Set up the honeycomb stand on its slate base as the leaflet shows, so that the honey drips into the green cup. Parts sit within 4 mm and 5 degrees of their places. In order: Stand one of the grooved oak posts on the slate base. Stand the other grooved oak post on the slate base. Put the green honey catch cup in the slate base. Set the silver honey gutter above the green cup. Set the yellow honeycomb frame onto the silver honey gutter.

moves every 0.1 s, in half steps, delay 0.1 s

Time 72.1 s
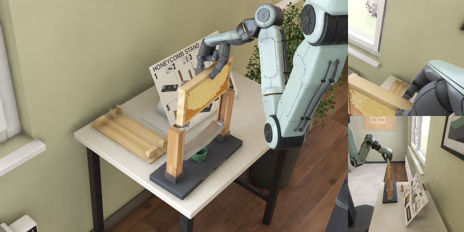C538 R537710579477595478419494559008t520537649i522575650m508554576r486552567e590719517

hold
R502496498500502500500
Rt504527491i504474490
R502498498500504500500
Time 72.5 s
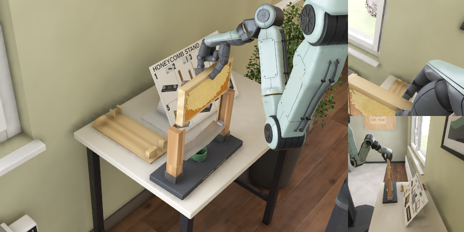C538 R537711579477595478420494559008t520537649i522575650m508554576r486552567e590719516

R500498498
R500500498500502500500
R500500498
R502502500
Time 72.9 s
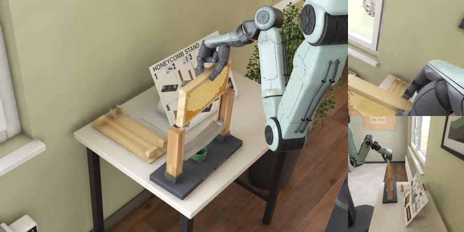C538 R537712579476595479421494561008t520537649i523575651m508554576r486552567e590719515

R502504500t505526491i502475490
R502506500
R502506500t506526491
R500506498
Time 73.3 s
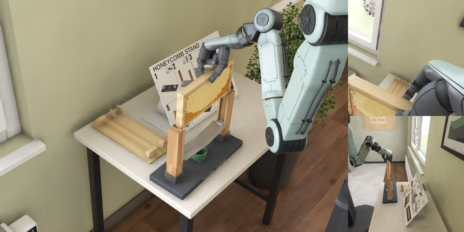C538 R537714579476595479421494561008t520537649i521574650m508554576r486552567e590719513

R500506498
R502506500
R502502500
hold
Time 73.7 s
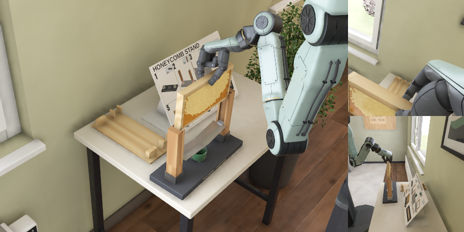C538 R537716579476595479421494561008t520537649i521574650m508554576r486552567e591720511

hold
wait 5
R500494498
R500492498502500498500
R502490500502500496500
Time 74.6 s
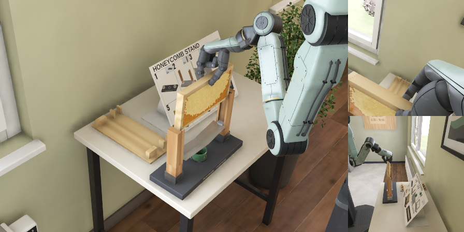C538 R537716579477595479421494561008t520537649i521574650m508554576r486552567e590720511

R502488500502498496500
hold
R500492500502500498500
R500496500
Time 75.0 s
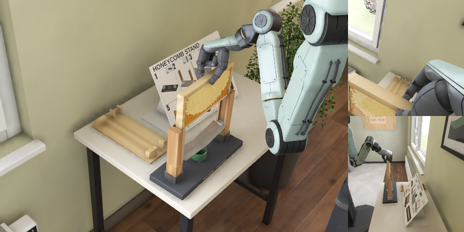C538 R537715579479596481420495560008t520537649i521574650m508554576r486552567e590720512

R500502498502500498500
R500506496
R498506496502500500500
R500506498
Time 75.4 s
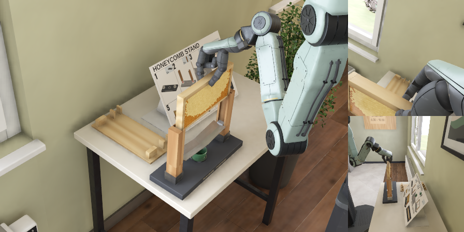C538 R537717579480596482420495560008t521537649i521574650m508554576r486552567e590720511

R502506498t504526491
R502502500
R500498500
hold
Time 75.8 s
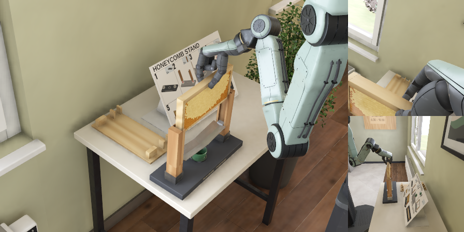C538 R537719579480596482420494560008t520537649i521574650m508554576r486552567e591720509

hold
hold
R502502500
R502514500498498502500
R502526500
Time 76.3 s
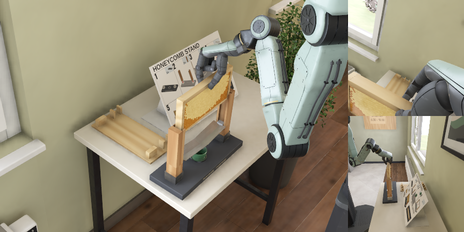C538 R537720579480596482420495560008t520537649i521574650m508554576r486552567e591720508

R502534500
R502540498
R500542498
R500544500
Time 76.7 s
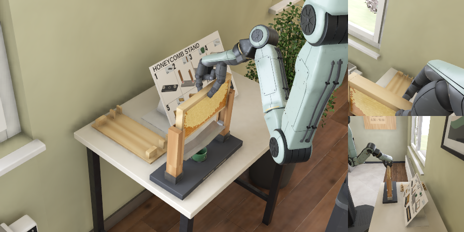C538 R537729579479596480420495559008t520537649i521574650m508554576r486552567e592721504

R502546500
R502544500
R502540500
R502532498t503526491
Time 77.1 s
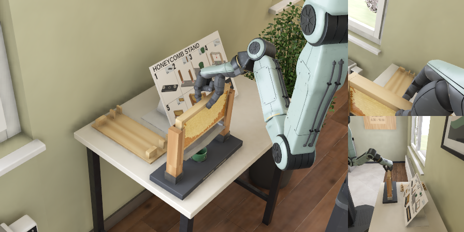C538 R537741579479596480420495559008t520537649i521574650m508554576r486552567e593721498

R502524498
R500512500
R500506500
hold
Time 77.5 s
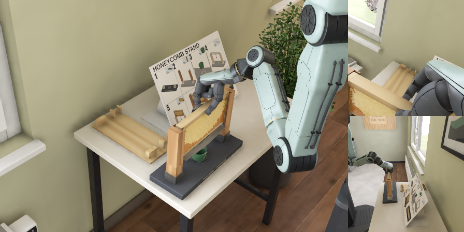C538 R537747579479596481420495559008t520537649i521574650m508554576r486552567e594721496

hold
R500502498t502520494i503481494
Rt501507498i501493498
R502500498t500499500i500501500
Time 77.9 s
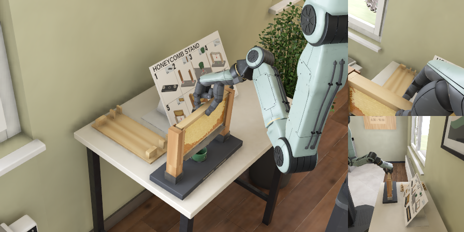C538 R537747579479596481420494559009t520537649i521575650m508554576r486552567e594721495

hold
Rt500499500
Ri500500499
R500500500t500497500i499502500
Rt500494500i499506500m500499503r500499503
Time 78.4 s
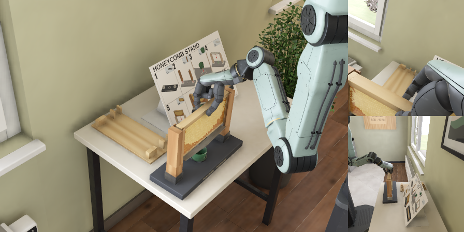C538 R537747579479596481420494559012t520534649i521577650m508554576r486552567e594721495

Rt500496500i499505500m500500505r500499506
Rt500499500i500502500m500499509r500499506
Rm500500506r500499507
Rm499501504r500499506
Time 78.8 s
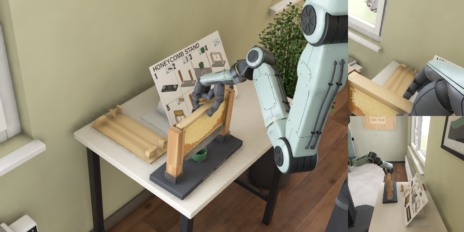C538 R537747579479596481420494559019t520530649i520582650m508553581r487550573e594721495

Rm500500503r500499505
Rm500500503
Rr500499501
R500498500t500499500m500500502
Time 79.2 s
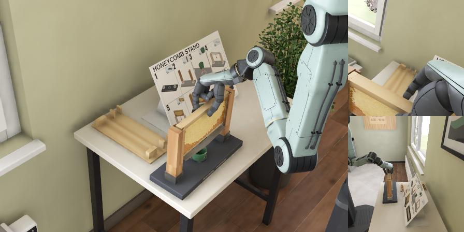C538 R537747579479596481420494559018t520531649i520582650m508553587r487549580e594721495

R504484502t499496500i499504500m500500502
R508464505
R512444501510502497500t500497500m500500501
R515432492519502492500t500501500i500499500
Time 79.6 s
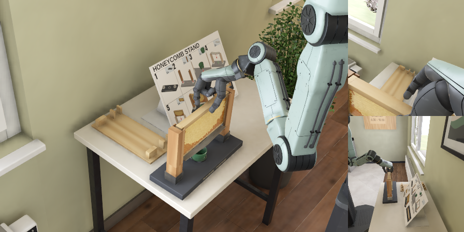C538 R538741579479596482420494559023t519527649i520585650m508553589r487548580e593721497

R513432469522500480500t500498500i500502500
R511442455522500468500t500494500i500505500
R509456459513500473500t500491500i500509500
R507468473506500485500t501489499i500510499
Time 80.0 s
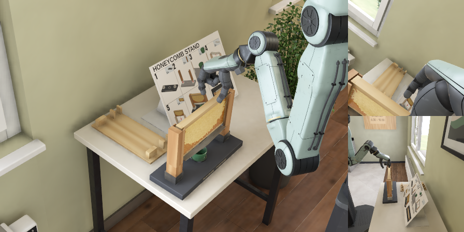C538 R542727573496600499420497559028t519523649i520589651m508553589r487548580e594721494

R505484489t501490499i500510499
R502496498t500493500
R500500500
hold
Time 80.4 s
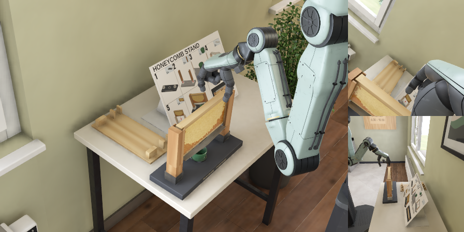C538 R543724571500600500420500559045t520512649i520600650m508553589r487548580e594721494

hold
hold
hold
R500500502
hold
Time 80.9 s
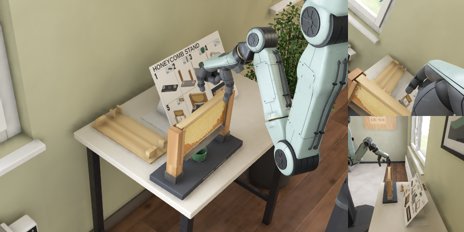C538 R543724571500600500419500559046t519511649i520600650m508553589r487548580e594721494

hold
hold
hold
hold
